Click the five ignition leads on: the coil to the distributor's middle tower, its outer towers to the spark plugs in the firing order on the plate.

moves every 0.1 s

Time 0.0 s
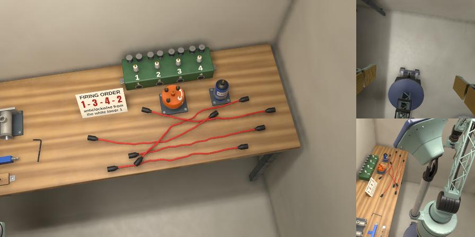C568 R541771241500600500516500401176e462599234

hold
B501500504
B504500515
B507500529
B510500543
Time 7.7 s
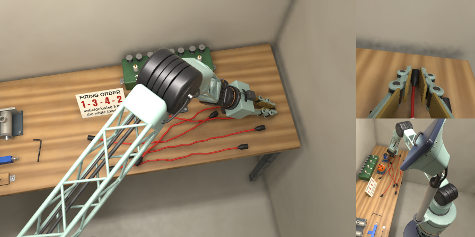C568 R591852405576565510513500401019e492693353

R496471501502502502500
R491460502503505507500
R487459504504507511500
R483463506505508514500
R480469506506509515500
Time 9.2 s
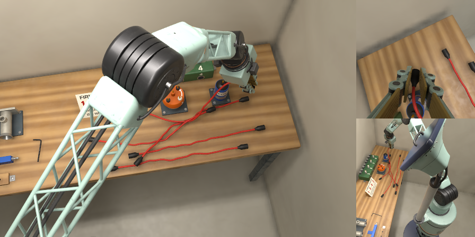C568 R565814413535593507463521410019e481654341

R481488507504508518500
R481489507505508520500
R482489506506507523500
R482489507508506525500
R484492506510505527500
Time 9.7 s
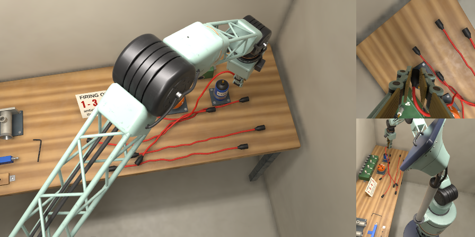C568 R555808416503599512444511418019e488655336

R484493506512504528500
R486495506515503528500
R487498505516502526500
R489502505515502524500
R491505504514502521500
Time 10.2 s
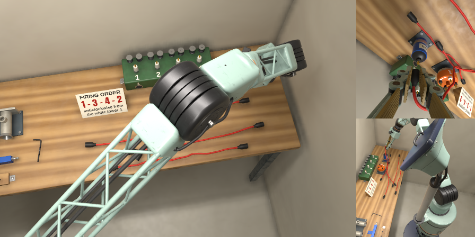C568 R547806419462586533437502423019e504666327

R493509503512501516500
R496513501509501512500
R497512501505501507500
hold
hold
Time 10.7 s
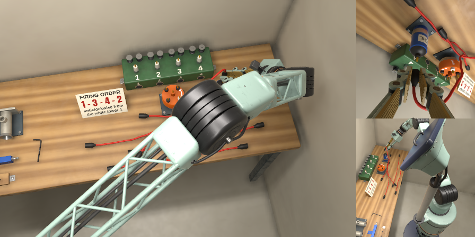C568 R545811420448573545435501424019e513678324

hold
hold
hold
R500506499500500501500
R500512499
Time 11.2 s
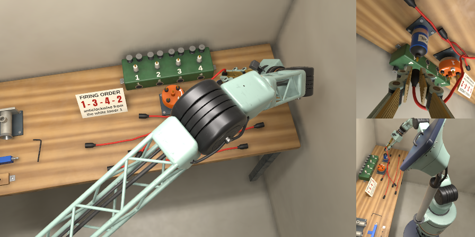C568 R545811419449574544435501424019e513678325

R500515499
R500513499
R501512500
R500512501
R499513501499500499500
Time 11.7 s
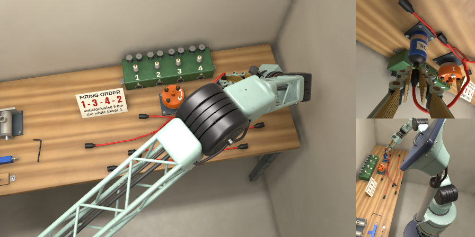C568 R545819419448573544435500424019e515684326

R499514501
R498517501498501498500
R498521501497501497500
R498518501
hold
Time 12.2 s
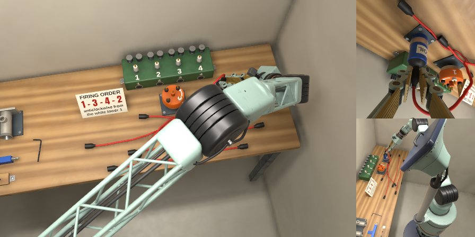C568 R545821419449573545435501424019e516685326

hold
R498510500498500499500
R499504500499500500500
R499500499499500500500
R499498499
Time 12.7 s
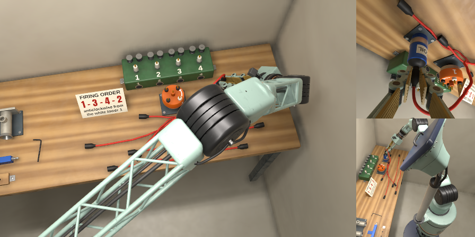C568 R545821419449573545435501424019e516685326

hold
hold
R500498499500499501511
hold
hold
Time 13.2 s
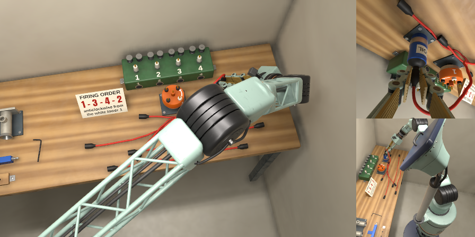C568 R545821419448573545435500424025e516685326

hold
hold
hold
hold
R505492496
R510484490
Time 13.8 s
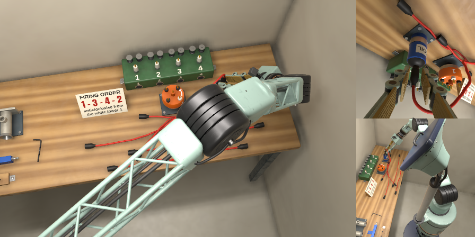C568 R545820419448573544435500424030e516684325

R511477486
R506478484500500499508
R496482478500499499500
R485485471500497500500
R472491466499494501500
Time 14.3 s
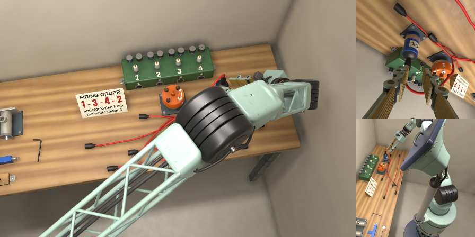C568 R545809408449573545436502423038e515671318

R461496462498492501500
R451502462498490501500
R445506464499489501500
R442511470499488501500
R439513474499487502500
